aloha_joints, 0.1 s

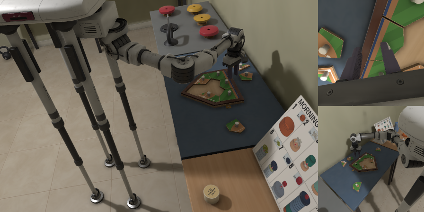R joints 32 85 -91 93 86 -89 103, 769 132 71, -1 0 -100, -68 -73 1, 34. Torso joints 654. Base. Camera 717 -1081 929, -22 73 -65, 97 18 -14
[0.566, 1.491, -1.595, 1.615, 1.497, -1.557, 1.802, 0.31, 0.654, 0.000, 0.000, 0.000]

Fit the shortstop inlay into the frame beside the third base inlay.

[0.417, 1.500, -1.588, 1.409, 1.506, -1.542, 1.676, 0.31, 0.653, 0.000, 0.000, 0.000]
